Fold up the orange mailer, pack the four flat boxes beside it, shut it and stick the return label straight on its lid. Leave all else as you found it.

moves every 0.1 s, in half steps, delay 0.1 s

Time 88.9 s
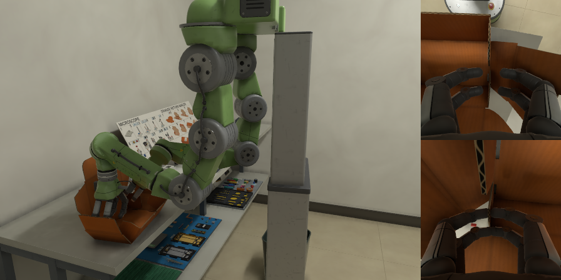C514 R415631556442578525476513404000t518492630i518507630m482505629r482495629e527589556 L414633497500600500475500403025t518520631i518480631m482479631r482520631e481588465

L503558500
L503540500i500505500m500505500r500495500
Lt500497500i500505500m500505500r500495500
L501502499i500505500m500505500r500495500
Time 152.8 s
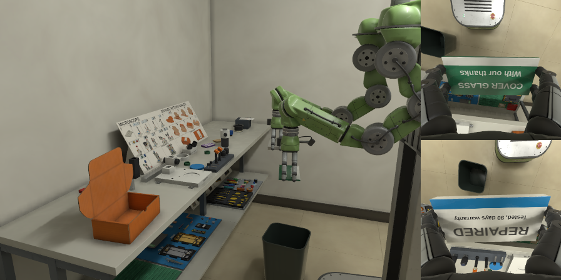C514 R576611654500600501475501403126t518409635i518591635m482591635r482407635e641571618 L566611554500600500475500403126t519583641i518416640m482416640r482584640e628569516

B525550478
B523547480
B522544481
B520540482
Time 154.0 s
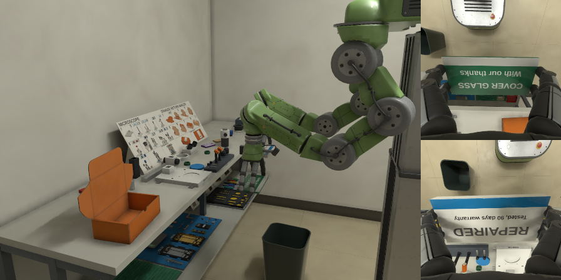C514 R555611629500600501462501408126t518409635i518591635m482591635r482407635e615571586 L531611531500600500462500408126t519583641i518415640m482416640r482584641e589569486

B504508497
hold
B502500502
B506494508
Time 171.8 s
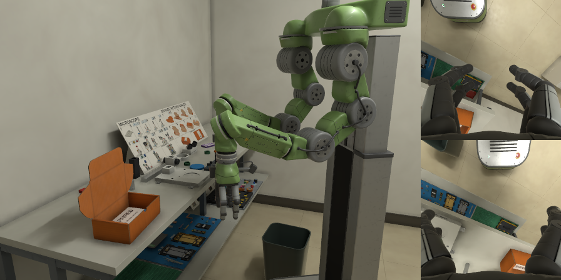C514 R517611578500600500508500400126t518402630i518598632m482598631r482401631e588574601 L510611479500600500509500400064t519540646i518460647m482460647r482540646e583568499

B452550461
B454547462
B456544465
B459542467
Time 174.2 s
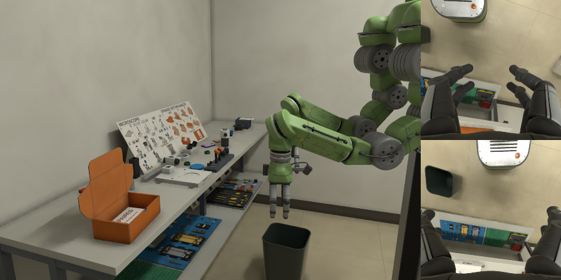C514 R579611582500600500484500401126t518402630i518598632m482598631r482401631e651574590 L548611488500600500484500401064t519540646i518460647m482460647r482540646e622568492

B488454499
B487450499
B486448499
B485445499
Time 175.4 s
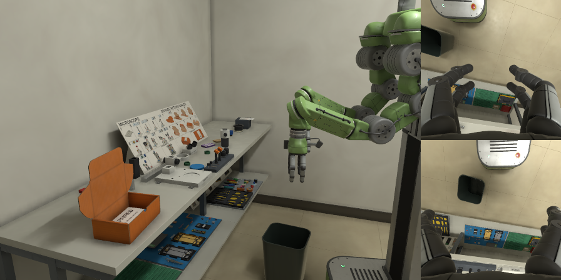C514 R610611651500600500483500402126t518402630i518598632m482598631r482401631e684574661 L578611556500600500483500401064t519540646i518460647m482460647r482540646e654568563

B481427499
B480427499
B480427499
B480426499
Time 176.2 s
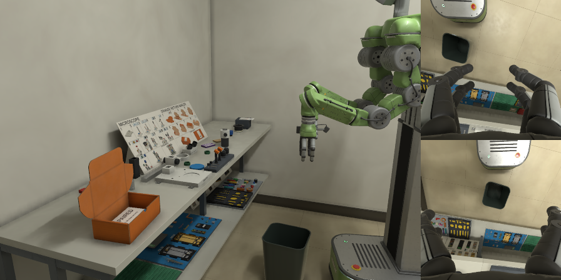C514 R638611710500600500482500402126t518402630i518598632m482598631r482401631e711574720 L605611616500600500482500402064t519540646i518460647m482460647r482540646e681568623

B480427499
B481429499
B481430499
B482430499
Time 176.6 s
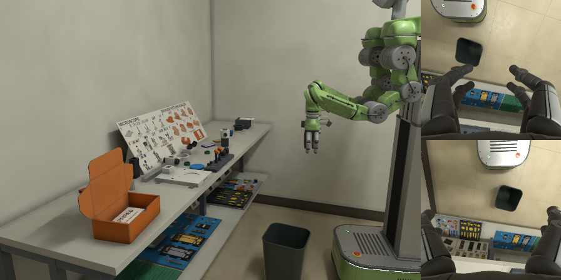C514 R652611739500600500482500402126t518402630i518598632m482598631r482401631e725574749 L619610645500600500482500402064t519540646i518460647m482460647r482540646e695568651

B482432499
B483433499
B483435499
B484437499
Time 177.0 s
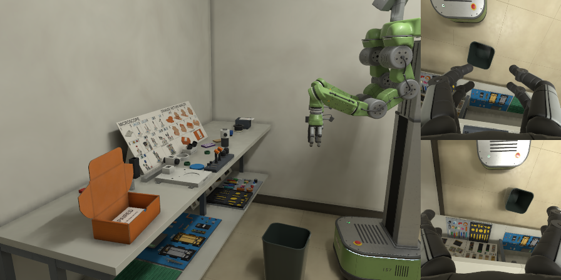C514 R664611767500600500481500402126t518402630i518598632m482598631r482401631e738574776 L631611673500600500482500402064t519540646i518460647m482460647r482540646e707568678

B484440499
B484443499
B485445499
B486447499
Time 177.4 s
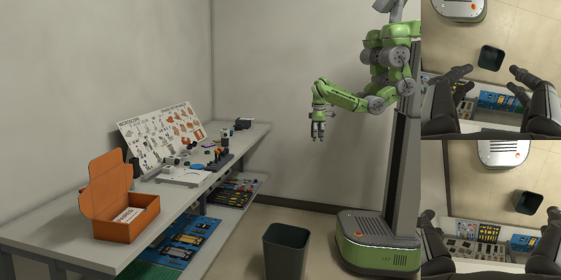C514 R677611794500600500481500402126t518402630i518598632m482598631r482401631e749574799 L644611700500600500482500402064t519540646i518460647m482460647r482540646e718568702

B487450499
B488454500
B489457500
B490460499
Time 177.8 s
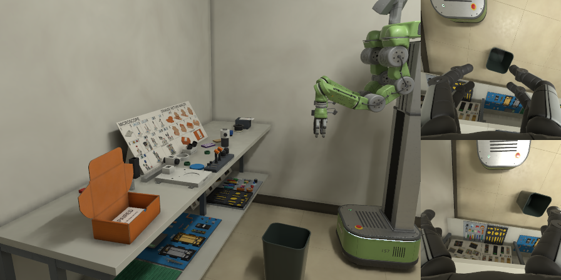C514 R685611811500600500481500402126t518402630i518598632m482598631r482401631e758574817 L652611717500600499482499402064t519540646i518460647m482460647r482540646e727568720

B490463499
B491467500
B492471500
B493474499
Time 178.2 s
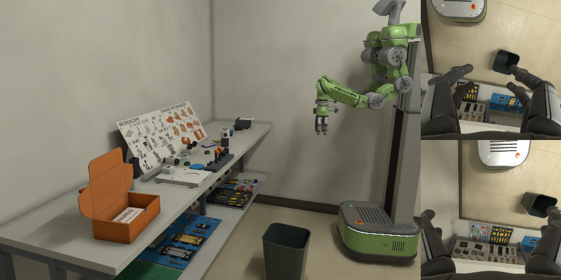C514 R693611826500600500481500402126t518402630i518598632m482598631r482401631e765574831 L659611732500600499481499402064t519540646i518460647m482460647r482540646e733568734

B494478499
B495482500
B497486500
B498490500
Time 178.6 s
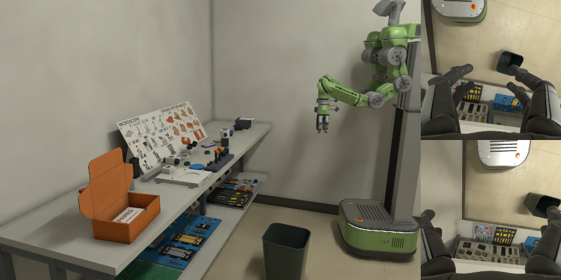C514 R697611834500600500481500402126t518402630i518598632m482598631r482401631e769574839 L663611740500600499481499402064t519540646i518460647m482460647r482540646e737568742

B498494500
B499498500
B503500500
B509501500
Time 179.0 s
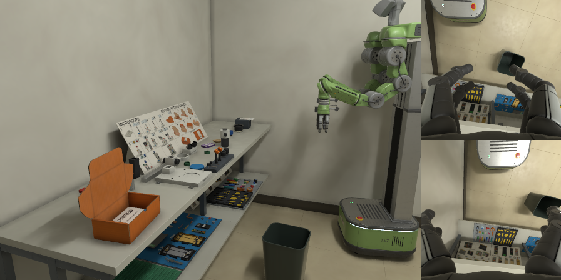C514 R697611835500600500481500402126t518402630i518598632m482598631r482401631e769574840 L663611741500600499481499402064t519540646i518460647m482460647r482540646e737568743

B515501500
B520501500
B526501501
B532501501
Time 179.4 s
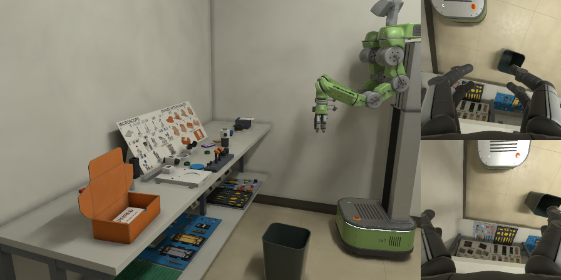C514 R691610836500600500481500402126t518402630i518598632m482598631r482401631e761574841 L657611742500600500481500402064t519540646i518460647m482460647r482540646e729569744

B536502501
R500500500 B541502501
B545503501
B549503501
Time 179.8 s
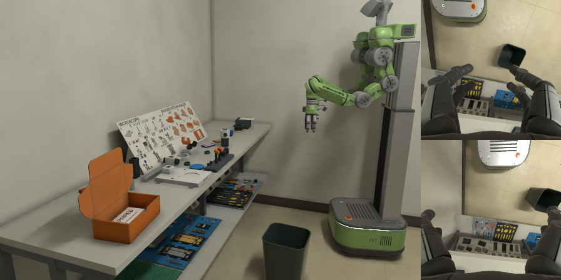C514 R672610838500600500481500402126t518402630i518598632m482598631r482401631e744574843 L639610744500600500482500402064t519540646i518460647m482460647r482540646e713568746

B552503501
B555502501
B558503501
B560503501
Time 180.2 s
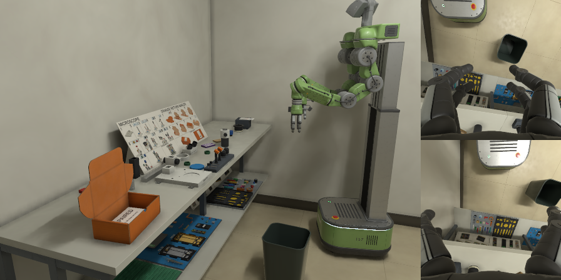C514 R649611841500600500481500402126t518402630i518598632m482598631r482401631e721574847 L615611747500600500482500402064t519540646i518460647m482460647r482540646e690568750

B562503501
B563503501
B563504501
B563504502
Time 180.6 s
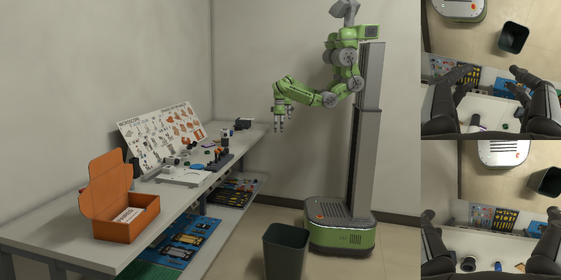C514 R625611844500600500482500402126t518402630i518598632m482598631r482401631e694574850 L592611750500600500482500402064t519540646i518460647m482460647r482540646e663568753

B562503502
B561503501
B559503501
B558503501
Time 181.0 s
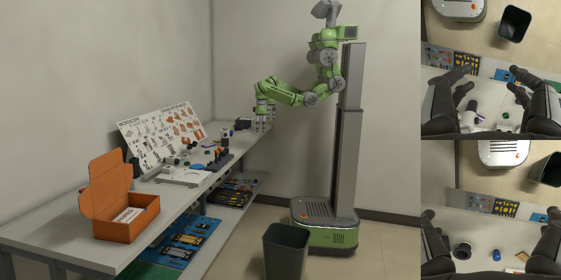C514 R596611847500600500482500402126t518402630i518598632m482598631r482401631e668574853 L563611753500600500483500402064t519540646i518460647m482460647r482540646e637568756

B555503501
B552503501
B548502501
B544502501
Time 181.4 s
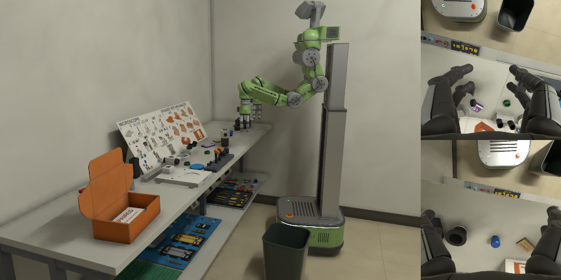C514 R575611850500600500482500402126t518402630i518598632m482598631r482401631e645574856 L543611755500600500483500401064t519540646i518460647m482460647r482540646e615568759

B539502501
B534502501
B529501500
B525501500
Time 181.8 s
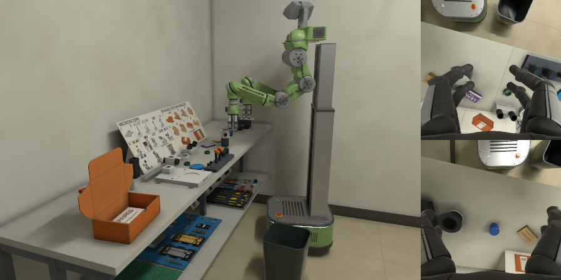C514 R559611851500600500483500402126t518402630i518598632m482598631r482401631e630574858 L527611757500600500483500401064t519540646i518460647m482460647r482540646e601568761

B519501500
B513501501
B507501500
hold
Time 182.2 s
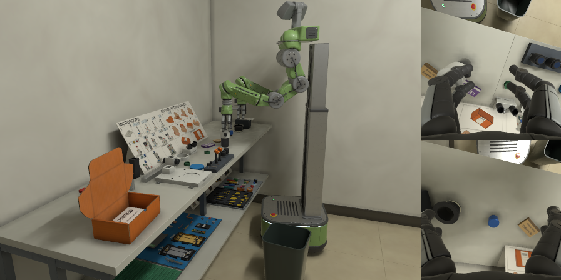C514 R552611852500600500483500402126t518402630i518598632m482598631r482401631e624574859 L520611758500600500483500401064t519540646i518460647m482460647r482540646e595568761

hold
hold
hold
hold
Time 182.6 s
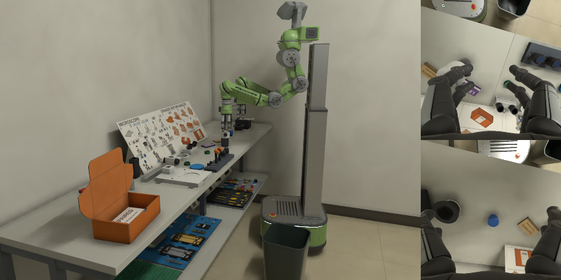C514 R552610852500600500483500402126t518402630i518598632m482598631r482401631e624574859 L520610758500600500483500401064t519540646i518460647m482460647r482540646e594568761

L477508519500482500500
L455516537500460500500
L433524552500442500500
L422528560501432501500
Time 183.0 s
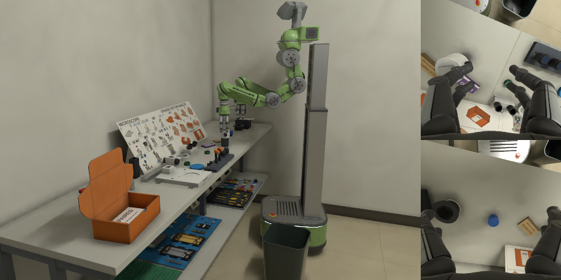C514 R552611852500600500483500402126t518402630i518598632m482598631r482401631e624574859 L514613763501600499502499400064t519540646i518460647m482460647r482540646e586570763

L417530567501428501500
L417530567500428503500
L422528562500434503500
L435522553501442504500
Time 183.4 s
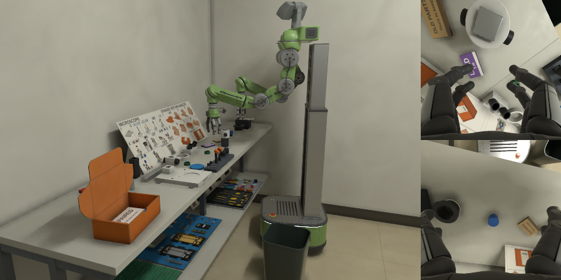C514 R552611852500600500483500402126t518402630i518598632m482598631r482401631e624574859 L496620777501600499551499414064t519540646i518460647m482460647r482540646e569570768

L459512533501464504500
L485504514501484501500
hold
hold
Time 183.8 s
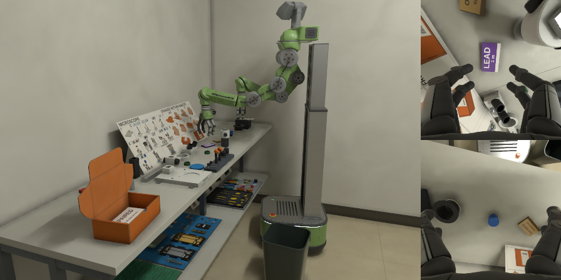C514 R552611852500600500483500402126t518402630i518598632m482598631r482401631e624574859 L488623783501600500570499428064t519540646i518460647m482460647r482540646e564568770

hold
hold
L499528499500506503500
L499558499500510503500
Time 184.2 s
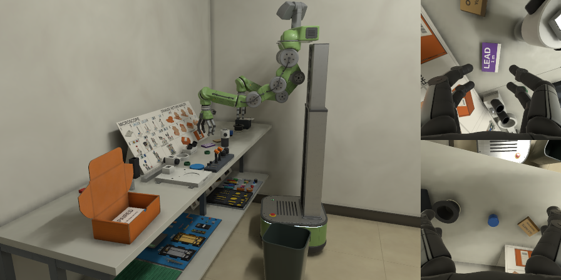C514 R552611852500600500483500402126t518402630i518598632m482598631r482401631e624574859 L488623783500600500569500428064t519540646i518460647m482460647r482540646e564569770

L500580497501508501500
L501584499
L503568500
L503542500
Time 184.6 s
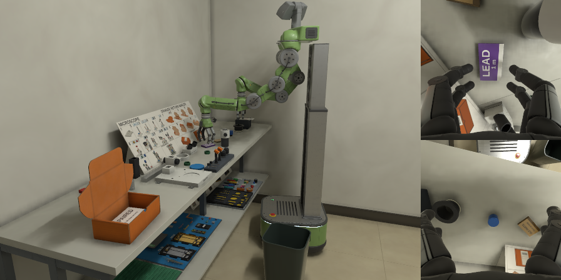C514 R552611852500600500483500402126t518402630i518598632m482598631r482401631e624574859 L488641782500600500566500425064t519540646i518460647m482460647r482540646e564571770

L503520500
L503506500
hold
Lt500497500i500503500m500503500r500497500
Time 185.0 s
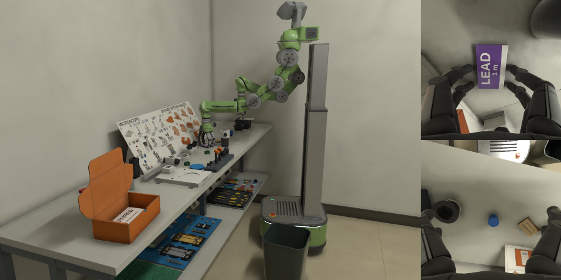C514 R552611852500600500483500402126t518402630i518598632m482598631r482401631e624574859 L487643782499600500566501425064t519540646i518460647m482460647r482540646e564571770

Lt500492500i500508500m500508500r500491500
Lt500488500i500512500m500512500r500488500
Lt500488500i500512500m500512500r500488500
Lt500488500i500512500m500512500r500488500
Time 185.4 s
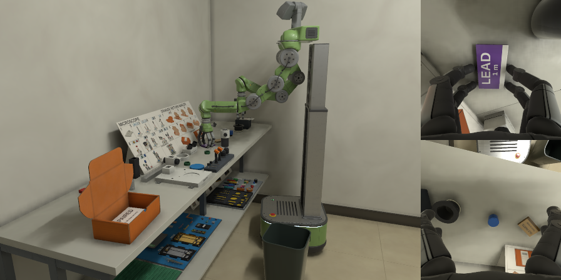C514 R552611852500600500483500402126t518402630i518598632m482598631r482401631e624574859 L487643783499600500566501425048t519531647i518467647m482468647r482533646e564571770

Lt500498499i500503499m500503499r500498500
Lt500493498i500511497m500511497r500491498
Lt500488496i500519494m500519494r500483495
Lt500485496i500522494m500522494r500480495
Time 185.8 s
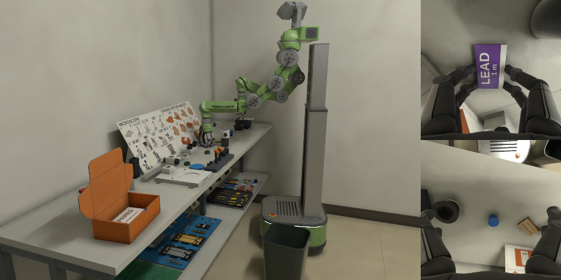C514 R552611852500600500483500402126t518402630i518598632m482598631r482401631e624574859 L487644782499600500566500425044t519529646i518470646m482471646r482530646e564571770

L504504499i500520495m500520494
Lt500486496
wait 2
R481506480500512500500t500508506i500496502m500494503r500504502 L504490499
R456512459500526500500t500514511i500490506m500488508r500510506e454502489 L504474499
R434518441500538500500t500514510i500489506m500488508r500511506e435494484 L500450500e501496499
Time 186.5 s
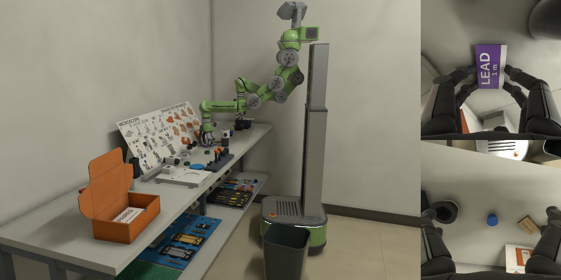C514 R547612848501600500474500404126t518409636i518594634m482593635r482405634e619575858 L488641782500600500566500424044t519529646i518470646m482471646r482530646e564571770

R426522430499544501500t500512508i500490506m500489507r500510506e426498476 L500432500e500494500
R422524425500548503500t500512507i500490506m500488507r500510506e417508470 L503418500e497488500
R422520425500548503500i500489507m500488507r500511507e416504466 L504404499e493478501
R422520425499548501500t500508503i500490507m500489505r500511507 L504396499e489470502
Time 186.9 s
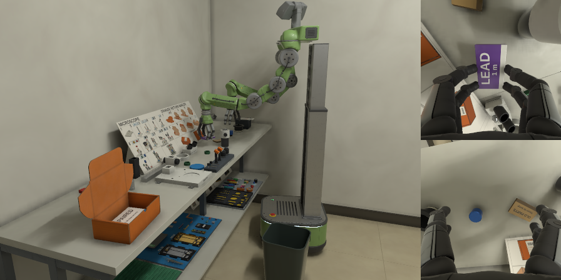C514 R531617834501600501443501418126t518424646i518582642m482579644r482418641e602575852 L488625782499600501566501424044t519529646i518470646m482471646r482530646e565569770

R420522427497548503500t500506501i500490505m500490503r500510505 L509398495
R424522431498546504500t500505500i500489503m500492501r500511503 L533428471
R434518438498540504500i500488501m500494501r500511501 L563462447
R462508462498524504500t500503500i500495500m500495500r500506500 L580486433
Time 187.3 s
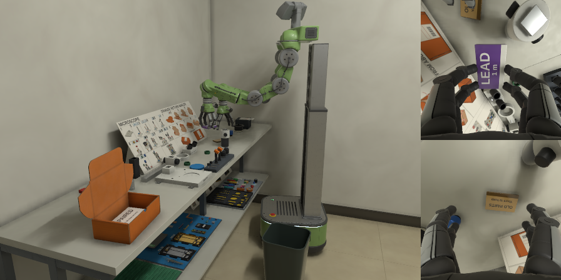C514 R514622819501600501420501440121t518431647i518568647m482568647r482432647e586571844 L494610776499600501566501425044t519529646i518470646m482471646r482530646e569567767

R489500485i500496500m500495500r500505500 L584494429
R501498499499502501500t500502500i500497500r500503500 L586498431499500499500
R503498503t500503500r500503500 L580500436
Rt500504500 L557506452
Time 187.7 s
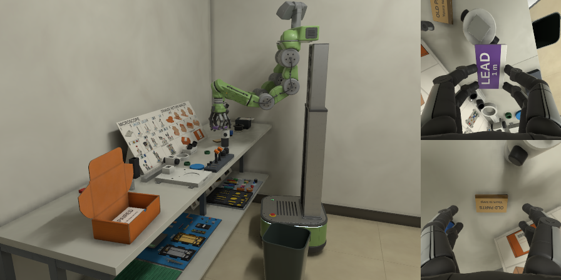C514 R513622817500600500417501444113t518434647i518563647m482563647r482437647e585570843 L511609762498600501566502425044t519529646i518470646m482471646r482530646e585571762

Rt500502501i500497501m500496501r500504501 L533510471
Rt500506502i500489502m500488502r500512502 L519508485
Rt501500500i500499500m500498500r500502500 L513504491
Rt500505500i500494501m500494501r500506501
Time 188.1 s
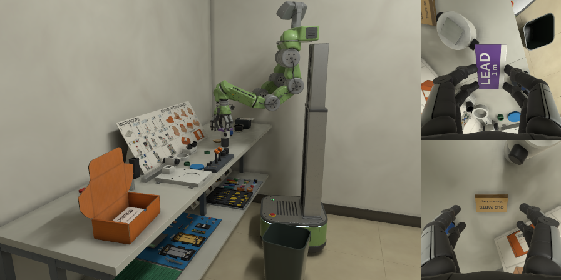C514 R512623817500600500417500444101t518439648i518557648m482556648r482444648e585570843 L516611757499600501566501424044t519529646i518470646m482471646r482530646e590572761

Rt500498499i500506499m500507499r500493499
Rt500498499i500505499m500506499
Rt500497499
R501504501
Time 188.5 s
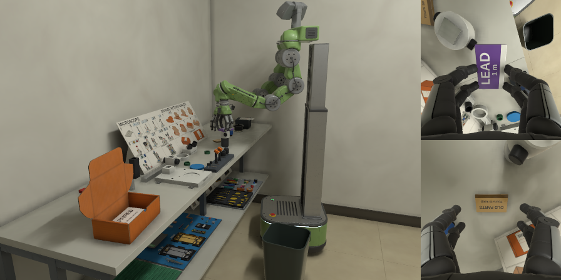C514 R513622817500600500417500444108t519438647i518562647m482561647r482438647e585570843 L516611757499600500566501425044t519529646i518470646m482471646r482530646e590572761

R498530504499504501500
R497558506499508501500
R500578506
R503584503
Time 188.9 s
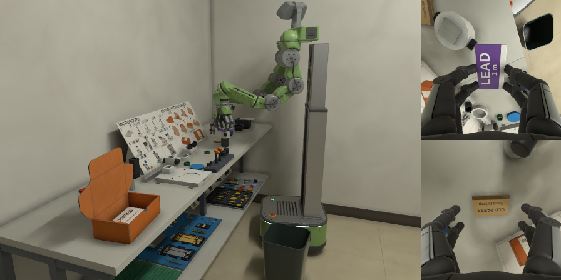C514 R512633818500600500415500447109t519438647i518562647m482562647r482438647e585572843 L516611757499600500566501425044t519529646i518470646m482471646r482530646e590572761

R501568501
R503542500
R503520500
hold
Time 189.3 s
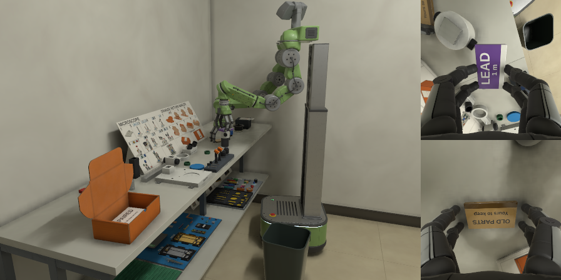C514 R512644818500600500415500447109t519438647i518562647m482562647r482437647e585573843 L516611757499600500566501425044t519529646i518470646m482471646r482530646e590572761

hold
Rt500504500i500498500m500497500r500503500
Rt500510500i500492500m500492500r500508500
Rt500513500i500489500m500488500r500512500
Rt500509500i500488500m500488500r500513500
